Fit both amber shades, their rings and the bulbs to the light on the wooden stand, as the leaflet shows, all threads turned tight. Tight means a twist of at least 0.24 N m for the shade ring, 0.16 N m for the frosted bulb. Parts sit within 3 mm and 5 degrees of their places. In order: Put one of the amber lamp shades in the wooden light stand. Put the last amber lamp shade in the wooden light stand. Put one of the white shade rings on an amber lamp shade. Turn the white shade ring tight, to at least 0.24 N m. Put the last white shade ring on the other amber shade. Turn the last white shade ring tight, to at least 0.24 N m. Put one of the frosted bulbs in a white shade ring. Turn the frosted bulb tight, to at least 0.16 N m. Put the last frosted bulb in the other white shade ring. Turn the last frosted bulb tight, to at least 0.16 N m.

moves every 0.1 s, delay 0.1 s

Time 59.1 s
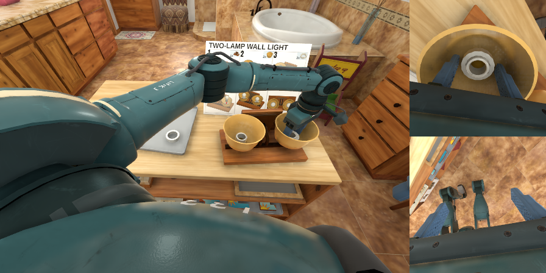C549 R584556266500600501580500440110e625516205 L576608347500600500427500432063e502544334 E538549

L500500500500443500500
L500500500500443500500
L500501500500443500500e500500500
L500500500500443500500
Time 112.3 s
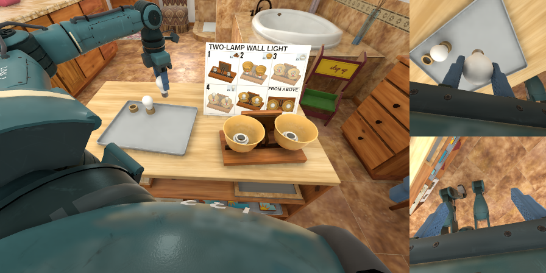C549 R584557266500600501580500440110e625517205 L467582386500600500568500426045e415532335 E538549

L556496479500467500500
L556496479500467500500
L555496480500467499500e534492516
L555496480499466499500e536493515
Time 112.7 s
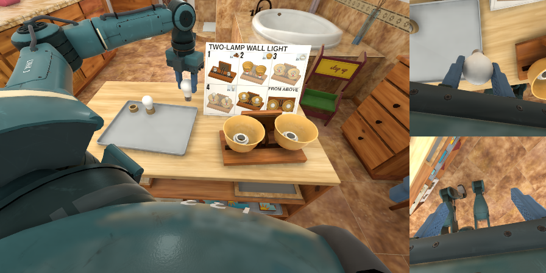C549 R584557266500600501580500440110e625517205 L491581378499600500594501465045e427530342 E538549

L556495480500466499500e540493514
L556496479500467499500
L557495479500467499500
L557495479500467499500
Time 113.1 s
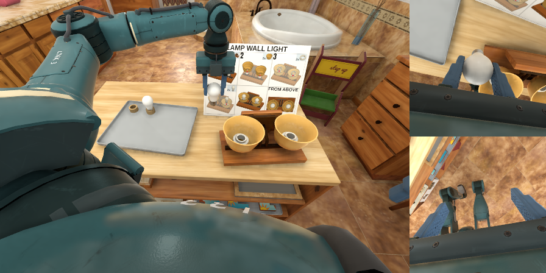C549 R584557266500600500580500440110e625517205 L514579369500600500599500512045e445528347 E538549

L557496479500467499500
L557496479500468499500e553494501
L558495479500469499500e554493497
L558495479500470499500e555494493
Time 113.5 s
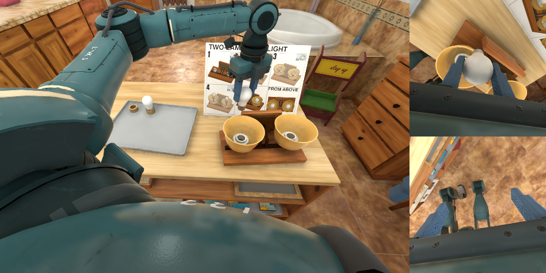C549 R584558266500600501580500440110e625517205 L541577360500600500580500560045e467526348 E538549

L557497479500471499500e554495488
L555500480500473500500
L552504481500475500500
L544510484500479499500
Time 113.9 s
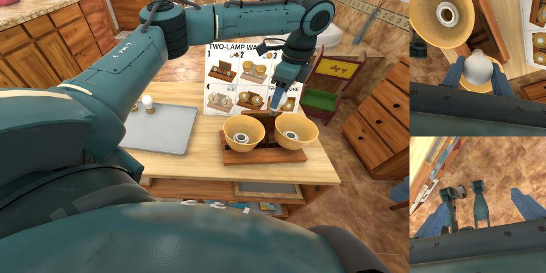C549 R584557266500600501580500440110e625517205 L564576351500600500551500586045e490524341 E538549

L535517487501483499500
L524524492501486499500
L516528495500487499500
L508527498500491500500
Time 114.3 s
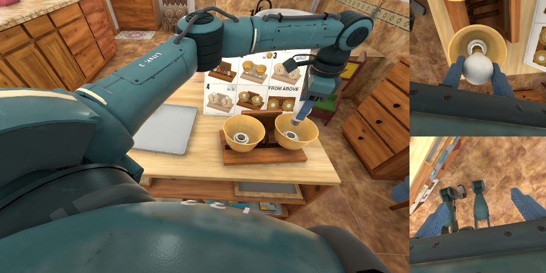C549 R584557266500600501580500440110e625517205 L575584347500600500533499595045e501529336 E538549

L503522500500495500500
L500512500
hold
L500500500
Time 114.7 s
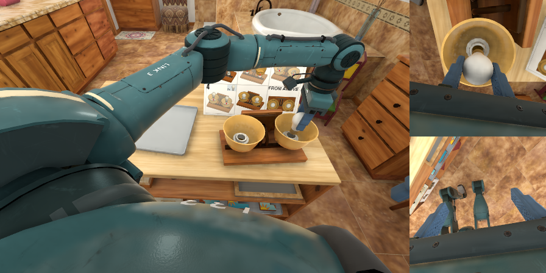C549 R584557266500600501580500440110e625517205 L576591347501600500526500597045e501532336 E538549

L500500500
hold
L500502501
L500504501
L500506500e500500500
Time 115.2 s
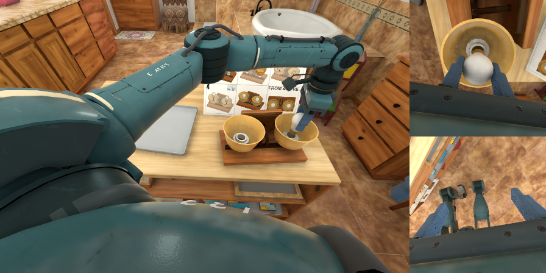C549 R584557266500600501580500440110e625517205 L576592347501600500526500596045e502533336 E538549

L500506500e501500500
L500506500e501502501
L500506500e501503500
L500505500
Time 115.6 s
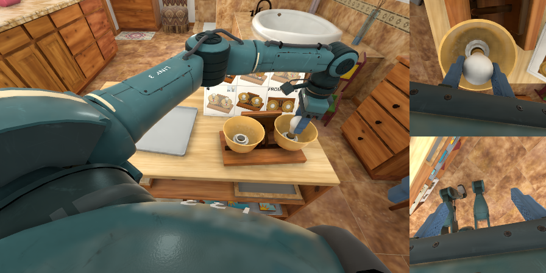C549 R584558266500600500580500440110e625517205 L576595347501600500526499596045e502534336 E538549

L500505500
L500507500
L501506500
L501505500
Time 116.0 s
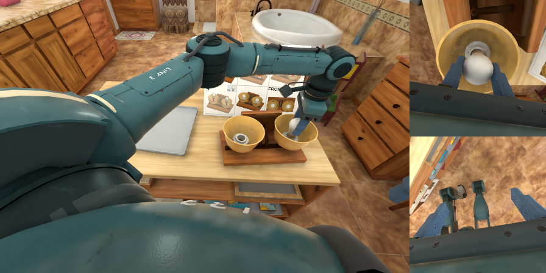C549 R584557266500600501580500440110e625517205 L576598347500600500526500596045e502535335 E538549

L500506500
L500500500
hold
hold
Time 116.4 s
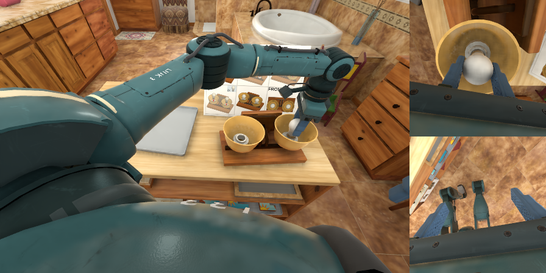C549 R584558266500600501580500440110e625517205 L576598347501600500526500596045e502536336 E538549

hold
hold
hold
L500500500500522500506
L500501500501545500500
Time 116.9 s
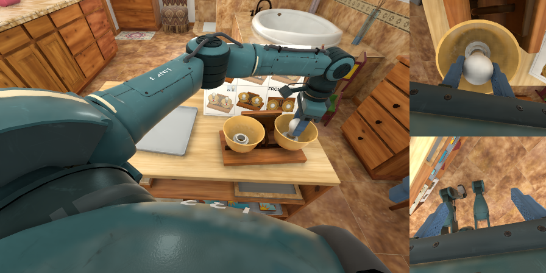C549 R584557266500600501580500440110e625517205 L576598347501600500536500593046e502536336 E538549

L500501500501556500500
L500501500501556500500e502499500
L500500500501556500500
L500500500501557500500
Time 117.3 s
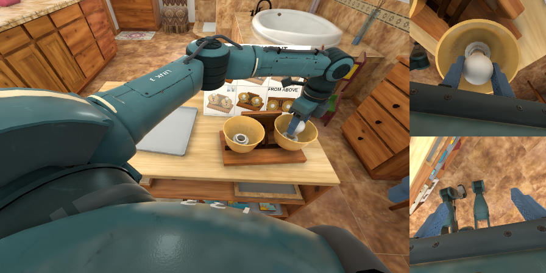C549 R584558266500600501580500440110e625517205 L576599347500600500592500539046e502537335 E538549

L500500500501557500500
L500500500501556500500e501500500
L500500500501556500500
L500500500501557500500
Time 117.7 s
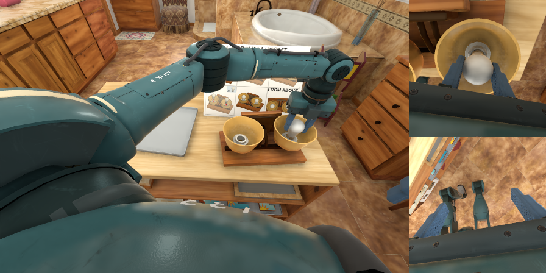C549 R584559266500600501580500440110e625518205 L576599347500600500592500460046e502538335 E538549

L500500500500557500500e500499501
L500500500500557500500
L500500500500556500500
L500500500500556500500e500498500
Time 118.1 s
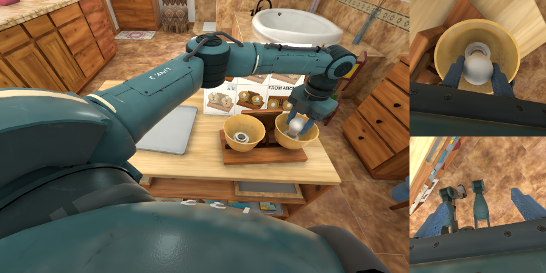C549 R584556266500600501580500440110e625516205 L576597347501600500534500406046e502536336 E538549

L500500500501556500500
L500500500501556500500
L500500501501557500500
L500500501501557500500e500499500
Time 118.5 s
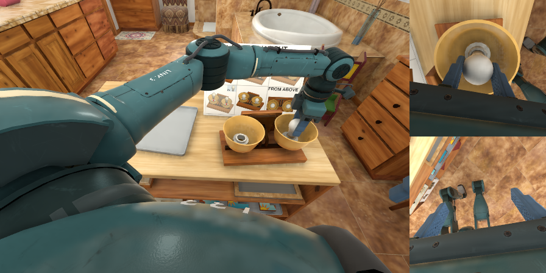C549 R584557266500600500580500440110e625517205 L576598347501600499455500411046e502537336 E538549

L500500501502557500500
L500500501502556500500
L500500501502556500500
L501500501501557499500e501499500
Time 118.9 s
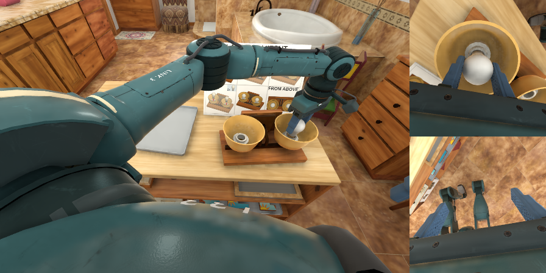C549 R584557266500600501580500440110e625517205 L576598347500600500405500470046e502537335 E538549

L501500500501557499500
L501500500501556499500
L500500500501557499500
L500500500500557499500e500498502
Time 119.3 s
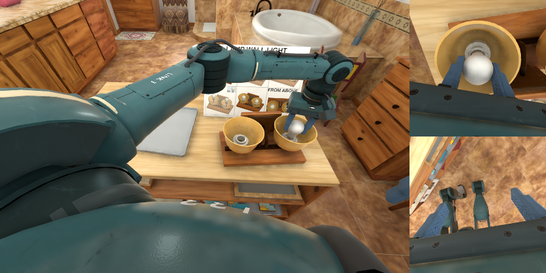C549 R584559266500600500580500440110e625518205 L576600347500600500413500549046e502539335 E538549

L500500500500556499500
L500500500500552500512
L500500500500533500500
L500500500500508500500
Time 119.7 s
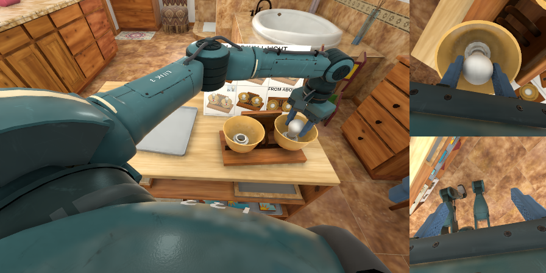C549 R584558266500600501580500440110e625517205 L576599347500600500464500593058e502537335 E538549

L501500500500478500500
L501500500499456500500e501498499
L500500500499445499500
L500500500500443499500
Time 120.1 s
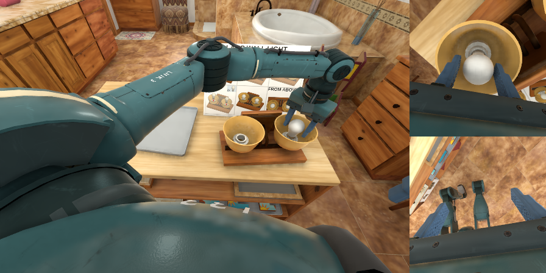C549 R584558266500600501580500440110e625517205 L576598347501600500423500564058e502537335 E538549

L499501500500443500500
L500500500499443500500e500498500
L500500500499443500500
L500499500500443500500
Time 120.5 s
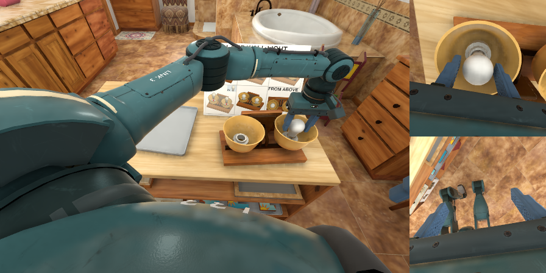C549 R584557266500600501580500440110e625517205 L576598347501600500403501477058e502536336 E538549

L500500500500443500500
L500500500499443500500e500497500
L500501500499443500500
L500500500500443500500
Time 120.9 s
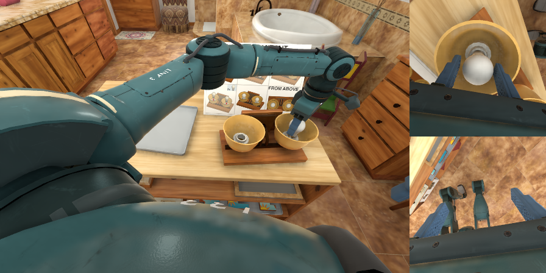C549 R584556266500600501580500440110e625516205 L576597347500600500441500419058e502535335 E538549

L500500500500443500500
L500500500499443500500
L500500500499443500500e501498499
L500500500500443500500
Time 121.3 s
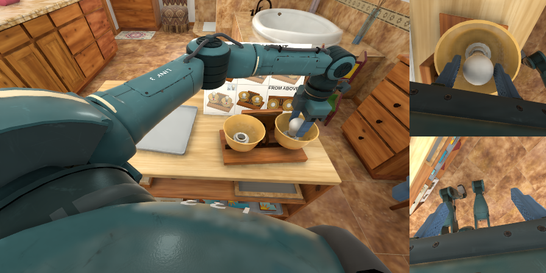C549 R584558266500600500580500440110e625518205 L576599347500600500529500404058e502537335 E538549

L500500500500443500500
L500501500499443499500
L500499500500443499500e499497502
L500500500500443500500
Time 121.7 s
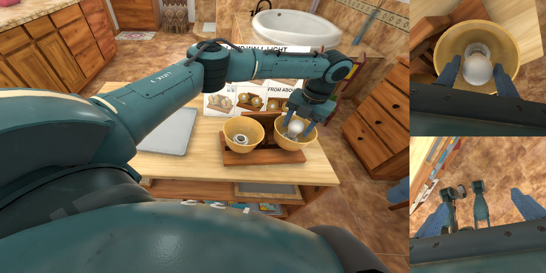C549 R584556266500600501580500440110e625516205 L576597347500600501590500456058e502535336 E538549

L500499500499443500500
L500499500499444499500
L499501500500443500500e499499500
L500500500500443500500
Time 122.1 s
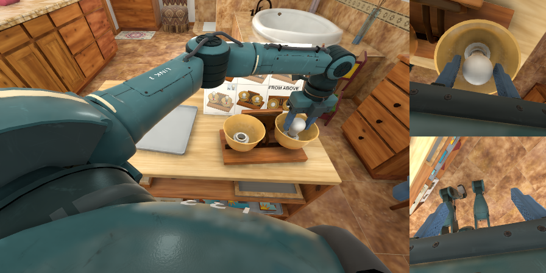C549 R584556266500600500580500440110e625517205 L576598347500600500597500525058e502536336 E538549

L501500500499443500500
L500501500499443500500e499499500
L500500500500443500500
L500499500500447500500
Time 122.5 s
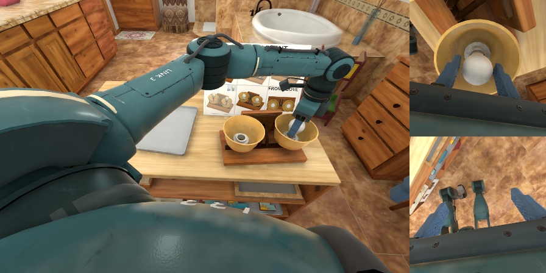C549 R584556266500600500580500440110e625517205 L576597347500600500548500588058e502535335 E538549

L500499500500466499500
L500501500500487500500
L500500500500498500500
hold
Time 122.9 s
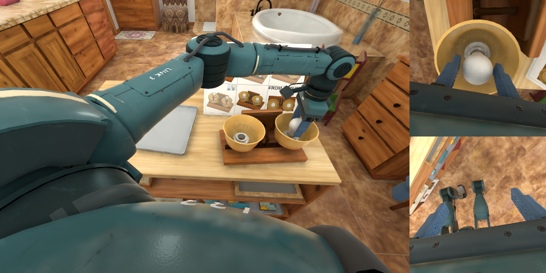C549 R584556266500600501580500440110e625517205 L576597347500600500519500598058e502535335 E538549

L500500500
L500500500500500500485
L500500500500501500500
L500500500500506500500
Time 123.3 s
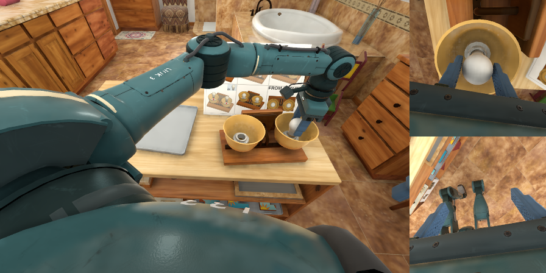C549 R584556266500600501580500440110e625517205 L576597347500600500519500598047e502535336 E538549

L500500500500525500500
L500500500500544500500
L500500500501555500495
L500500500501557500500e500498501
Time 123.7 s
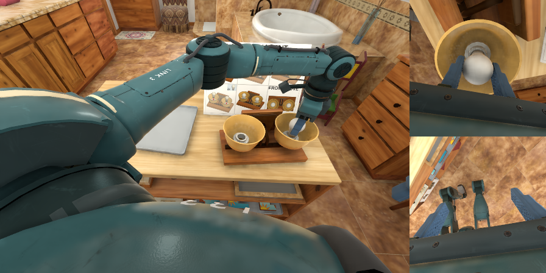C549 R584556266500600501580500440110e625517205 L576597347500600500566500575046e502536336 E538549

L500500501501557500500
L500500501501557500500
L500500501501557500500
L500500500500557500500e499498500
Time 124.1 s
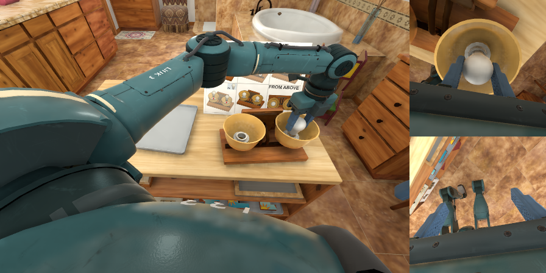C549 R584555266500600501580500440110e625516205 L576596347500600500600500503046e502535336 E538549

L500500500500557500500
L500500500501557500500
L500500501501557500500
L500500501500557500500e500499500
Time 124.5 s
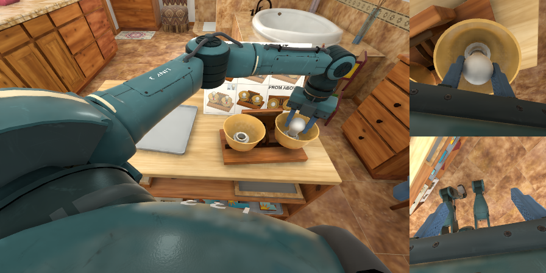C549 R584556266500600501580500440110e625516205 L576597347501600500570499429046e502536336 E538549

L500500501501557500500
L500500500501557500500
L500500501501557500500
L500500501501557500500e502498499
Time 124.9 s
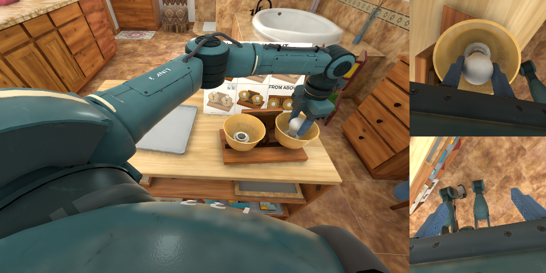C549 R584555266500600501580500440110e625516205 L576597347501600499496499400046e502536336 E538549

L500500501502557500500
L501500501502557500500
L501500501502557500500
L501500501501557499500
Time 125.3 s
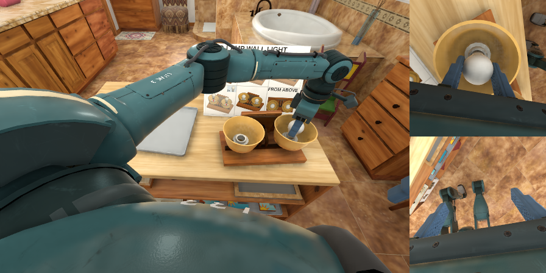C549 R584558266500600500580500440110e625517205 L576599347500600499425499434046e502539335 E538549

L501500500501557499500e499498502
L501500500501557499500
L501500500501557499500
L500500500500557499500e498499501
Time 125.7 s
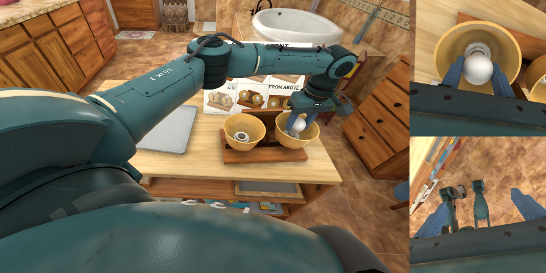C549 R584555266500600501580500440110e625516205 L576597347500600500400500510046e502536335 E538549

L500500500500557499500
L501500500500557499500
L501500500500557499500
L500500500500553500511e498498501
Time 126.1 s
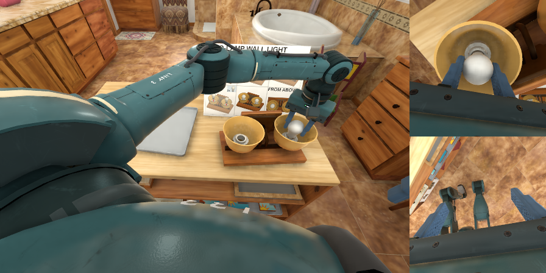C549 R584558266500600500580500440110e625517205 L576600347500600500439500579046e502539335 E538549

L500500500500534500500
L500500500500508500500
L500499500500478499500
L500500500500456499500
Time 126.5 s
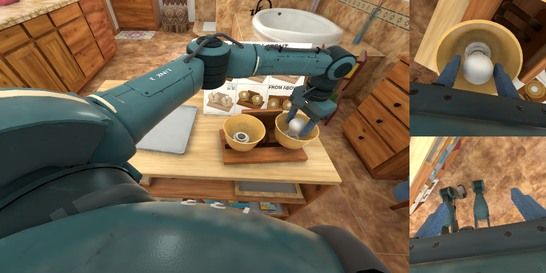C549 R584555266500600501580500440110e625516205 L576597347501600500453500588057e502536336 E538549

L500500500499445500500
L500500500499443500500e501498499
L500500500499443500500
L500500500500443500500
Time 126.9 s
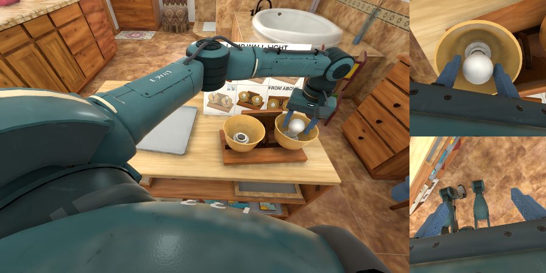C549 R584558266500600501580500440110e625517205 L576599347501600500404501528057e502538335 E538549

L500502500500443500500
L500500500500443500500e500498501
L500500499499443500500
L500499500499443500500
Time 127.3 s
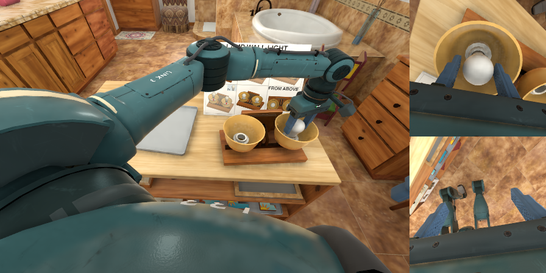C549 R584555266500600500580500440110e625516205 L576597347500600500414500449057e502535336 E538549

L500498500499443499500
L499501500500443500500e501498500
L500501500500443500500
L501500500500444500500
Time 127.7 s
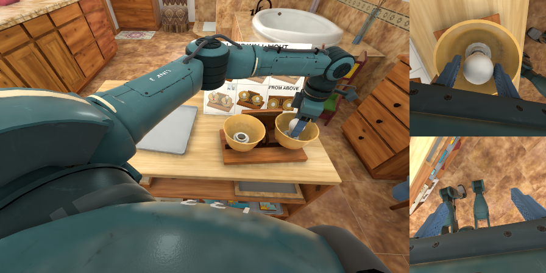C549 R584557266500600501580500440110e625517205 L576599347500600500478501402057e502537335 E538549

L500501500499443500500e499499500
L500499500499443500500
L500499500499443500500
L500499500500443500500
